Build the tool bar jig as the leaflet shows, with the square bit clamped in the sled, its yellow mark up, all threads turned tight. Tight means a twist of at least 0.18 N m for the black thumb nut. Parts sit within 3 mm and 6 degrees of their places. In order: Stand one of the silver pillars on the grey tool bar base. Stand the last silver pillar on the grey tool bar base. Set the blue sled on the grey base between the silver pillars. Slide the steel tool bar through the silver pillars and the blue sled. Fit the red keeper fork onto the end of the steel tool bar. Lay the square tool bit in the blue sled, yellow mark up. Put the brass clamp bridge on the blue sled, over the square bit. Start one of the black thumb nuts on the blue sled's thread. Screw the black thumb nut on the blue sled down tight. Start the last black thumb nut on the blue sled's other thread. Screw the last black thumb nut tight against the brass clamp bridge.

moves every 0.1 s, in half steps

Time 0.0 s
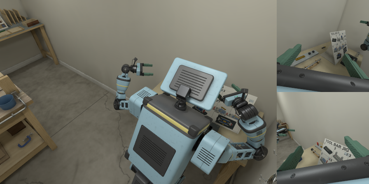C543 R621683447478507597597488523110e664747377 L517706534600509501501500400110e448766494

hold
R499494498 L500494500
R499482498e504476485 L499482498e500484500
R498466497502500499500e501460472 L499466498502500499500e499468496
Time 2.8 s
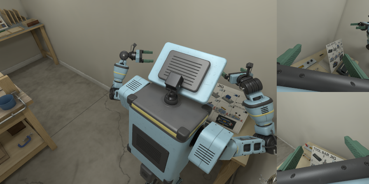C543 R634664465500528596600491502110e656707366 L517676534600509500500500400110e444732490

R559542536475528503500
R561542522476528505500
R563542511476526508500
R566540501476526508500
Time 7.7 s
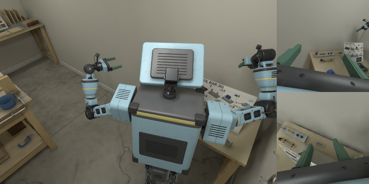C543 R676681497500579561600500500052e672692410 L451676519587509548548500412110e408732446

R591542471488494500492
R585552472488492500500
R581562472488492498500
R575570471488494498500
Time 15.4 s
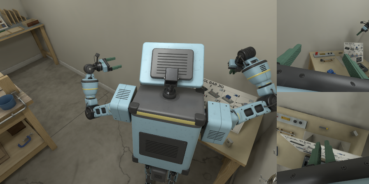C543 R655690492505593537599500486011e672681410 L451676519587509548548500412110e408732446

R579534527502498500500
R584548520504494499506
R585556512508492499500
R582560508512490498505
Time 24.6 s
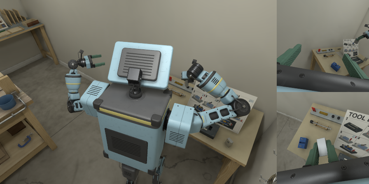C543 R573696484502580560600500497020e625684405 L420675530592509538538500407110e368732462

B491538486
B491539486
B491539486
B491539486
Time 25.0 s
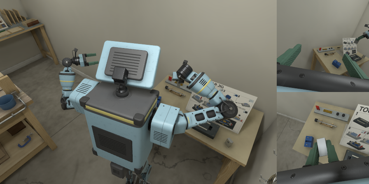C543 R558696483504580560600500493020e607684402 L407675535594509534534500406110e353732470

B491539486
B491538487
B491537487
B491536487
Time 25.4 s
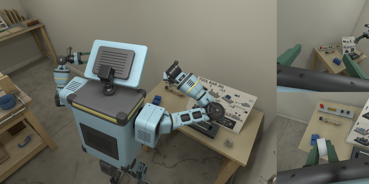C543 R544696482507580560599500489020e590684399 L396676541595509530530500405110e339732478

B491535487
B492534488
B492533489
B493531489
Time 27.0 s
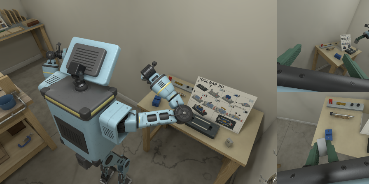C543 R512696483513580559598499480020e550684396 L370676556597508521521500402110e308732498

hold
R514508496
R525518493
R545530488500502500500
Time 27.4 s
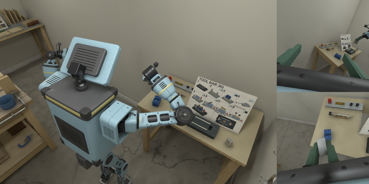C543 R516698482512580559598500480020e551685393 L370676556597509521521500402110e308732498

R565542483500506500500
R579552479500510500500
R582556478500512500500
R581560476500512500500
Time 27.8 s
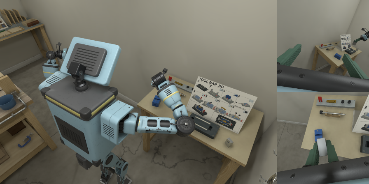C543 R532709478516580558596500474020e550689379 L371676556597509521521500402110e308732498

R579562475500514500500
R579562475502514499500
R577564476501514497500
R577564476499516498500
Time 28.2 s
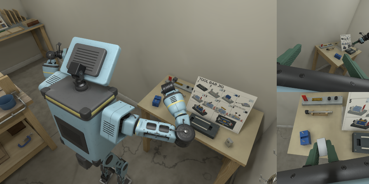C543 R549723473522580556593500464020e548690367 L370676556597509521521500402110e308732498

R576562474500516500500
R576564474500514500500
R578564473500514500500
R578564473500516500500
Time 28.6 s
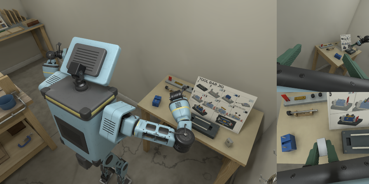C543 R566737468528580553589500453020e546691361 L370676556597509521521500402110e308732498

R577562476500514500500
R575562477500514500500
R575562477499514498500
R567556478499510498500
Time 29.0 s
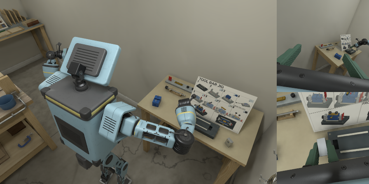C543 R583751463534580550583500444020e546694362 L370676556597509521521500402110e308732498

R558548482500508500500e503508512
R542536487500506500500
R527524492500504500500
R511516495
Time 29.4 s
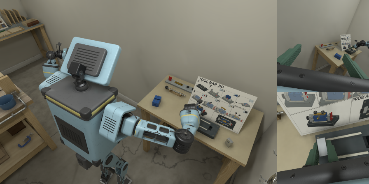C543 R593760460536580548580500440020e547696364 L371676556597509521521500402110e308732498

R504512498
hold
hold
hold
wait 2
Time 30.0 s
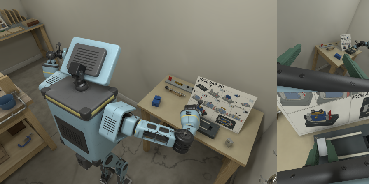C543 R593762460536580548580500440020e547696364 L370676556597509521521500402110e308732498

R497498499
hold
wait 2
R498502501
R494502501
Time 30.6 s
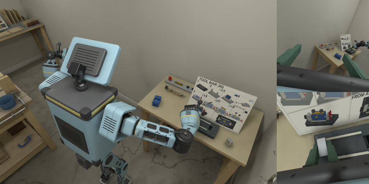C543 R593762460536580548580500440020e547696364 L371676556597509521521500402110e308732498

R490502502502502499500
R492502502
R496506500
R499508498
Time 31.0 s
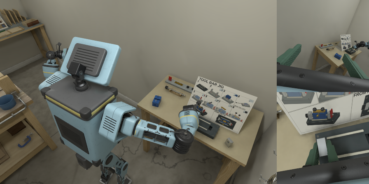C543 R591763460536580548580500440020e546696364 L370676556597509521521500402110e308732498

R500508500
R500508500
R500508500
R500508500
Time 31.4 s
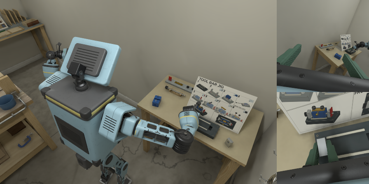C543 R591764460536580548580500439020e546697364 L370675556597509521521500402110e308732498

hold
hold
hold
hold
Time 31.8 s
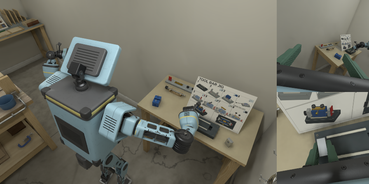C543 R591766460536580548580501440020e546697364 L371676556597509521521500402110e308732498

R500504500
R500510500
R500516500
R503516501
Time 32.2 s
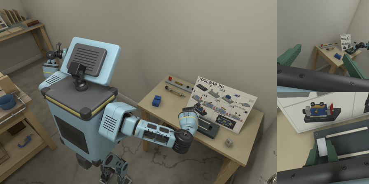C543 R591768460536580548580501440020e546698365 L371676556597509521521500402110e308732498

R502514499
R502510499
R502506499499500498500
hold
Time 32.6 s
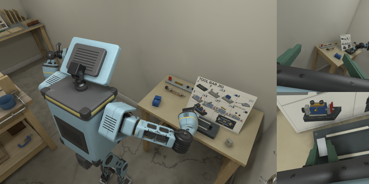C543 R591769460536580548580500440020e546699365 L370676556597509521521500402110e308732498

hold
hold
R502508499500500500522
hold
R501502502
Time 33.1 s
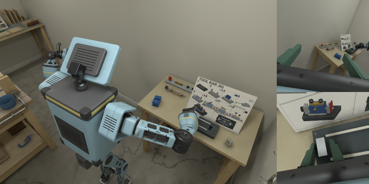C543 R592770460536580548580500440041e546699365 L371676556597509521521500402110e308732498

hold
R497490499
R495476494
R495460489
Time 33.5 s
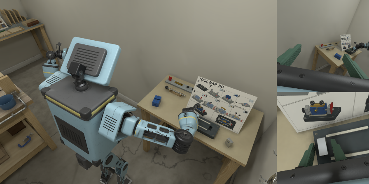C543 R591767459536580548580500440042e546698364 L370676556597509521521500402110e308732498

R496450486
R508450474500506500500
R532460459502512499500
R555474442503516497506
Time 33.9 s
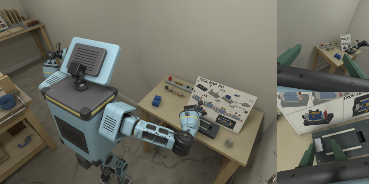C543 R594757454539579547577500436042e545693358 L370676556597508521521500402110e308732498

R573486429503522497500
R581494423505526496506
R582500420505528496500
R582506419505528496506
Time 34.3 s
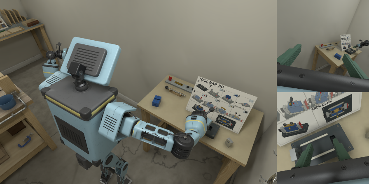C543 R611756437549577541564500423053e543689353 L370676556597509521521500402110e308732498

R582506420504528494500
R582508420502528495505
R583508422502526495500
R580510426502524495500
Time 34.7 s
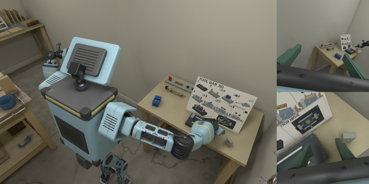C543 R630757420560574531546500411064e543690354 L370676556597509521521500402110e308732498

R574512431502522495500
R560510444501514497500
R543508460501506497500
R526508479
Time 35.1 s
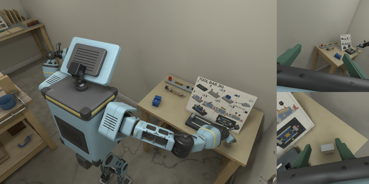C543 R643760408565572526536500407064e545694357 L371676556597509521521500402110e308732498

R511510491
R502510499
hold
hold
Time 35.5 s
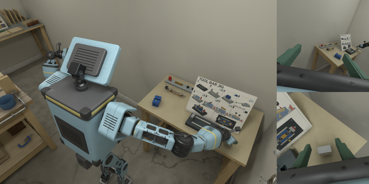C543 R645762407565572526536500407064e545695359 L370676556597509521521500402110e308732498

hold
R500516500498502501500
R499532503
R499542503499502503500e505514520
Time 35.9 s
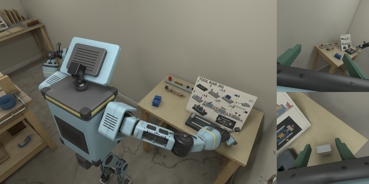C543 R644765407565572524536500407064e545697360 L370676556597509521521500402110e308732498

R500540500
R501528502
R500520500
R500508500
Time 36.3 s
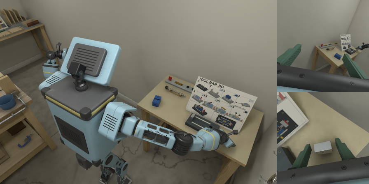C543 R645772407564573524535500406064e546700363 L370676556597509521521500402110e308732498

hold
hold
R500500500500500500460
R500502500500500500460
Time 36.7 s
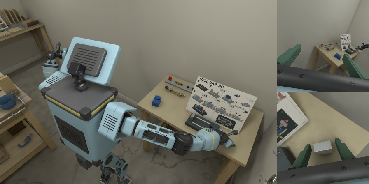C543 R644772407564573524535500406057e546700363 L370676556597509521521500402110e308732498

R500502500500500500460
R500502500500500500460
R500502500500500500490
R500502500500500500490
R500502500500500500490
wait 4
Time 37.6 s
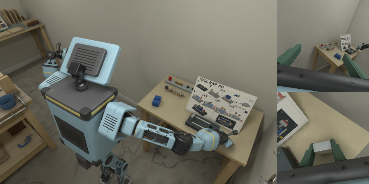C543 R644772407565572524535500406040e546700363 L370676556597509521521500402110e308732498

R500486500
R498474501500502500500
R492466510500512500500
R484466523500522500500
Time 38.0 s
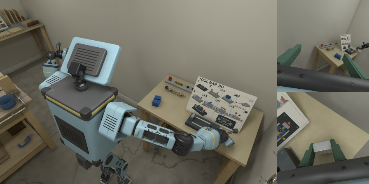C543 R643768408565573521531500405040e546697361 L371675555597509521521500402110e308732498

R478464530500530500500
R475466531500536500500
R475468531502538499500
R473474532502538499500
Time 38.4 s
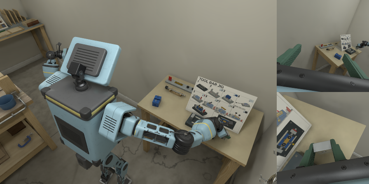C543 R638761414569573504506500400040e546696363 L371675556597509521521500402110e308732498

R473480532500538500500
R471486533500538500500
R469492534500538500500
R468496535500538500500
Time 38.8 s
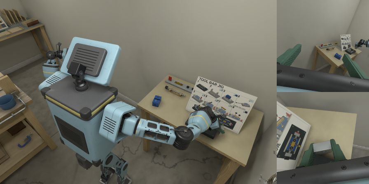C543 R632757422567572484477500403040e548699371 L371676556597509521521500402110e308732498

R467502537498538501500
R467506539498536501500
R467510539500534500500
R469510538500532500500
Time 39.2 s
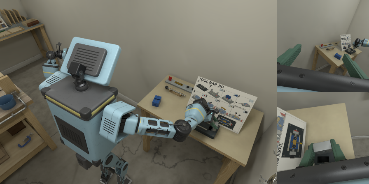C543 R625758430560572466451500413040e549704386 L371676556597509521521500402110e308732498

R477508531500524500500e496506559
R485506520499516498500
R493508508
R496514502
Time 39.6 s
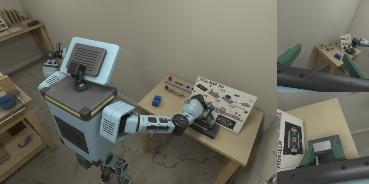C543 R621760435556572458440500420040e548706395 L370676556597509521521500402110e308732498

hold
hold
hold
R501502502
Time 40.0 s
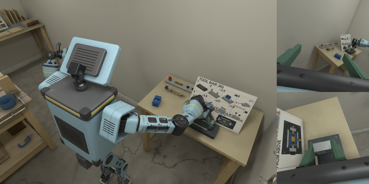C543 R621761435556572458440500420040e548706395 L370676556597509521521500402110e308732498

R501506502
R503508501
R503508501
R501508502
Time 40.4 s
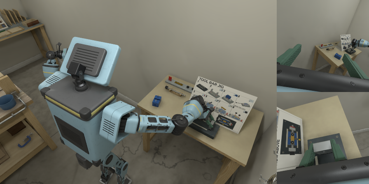C543 R622763435556572458440500420040e547707396 L371676556597509521521500402110e308732498

R500508500
R500508500
R498508501
R498508501
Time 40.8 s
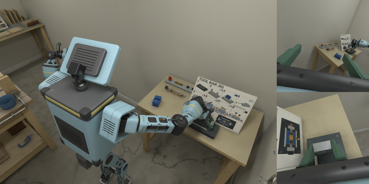C543 R622765435556572458440500420040e547707397 L371676556597509521521500402110e308732498

R500506500
R500504500
hold
hold
R500506500
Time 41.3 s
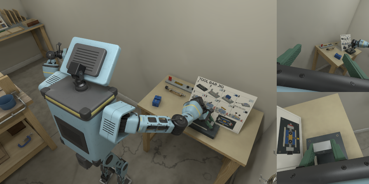C543 R622765435556572458440500420040e547708397 L371676556597509521521500402110e308732498

R501512502
R501514502
R500514500
R500512500502500499500
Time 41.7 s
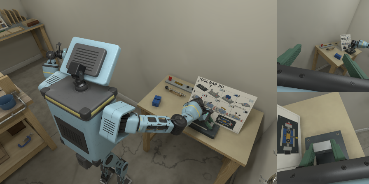C543 R622769435556572458440500420040e546709398 L370676556597509521521500402110e308732498

R500510500
R500506500
hold
hold
